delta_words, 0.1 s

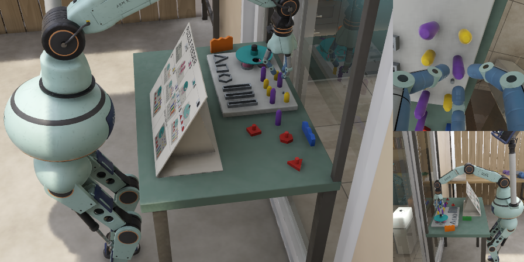R 255 894 1411, 3 100 4, 99 -3 -17, 27, tips 0 -22 146, 19 11 146, -19 11 146. Base. Camera 978, -2 63 78, 100 3 0

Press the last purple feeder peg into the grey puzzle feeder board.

R left 3 up 17 near 22 tipaway 0 open 3t500499500i502501500m498501500 B500500500
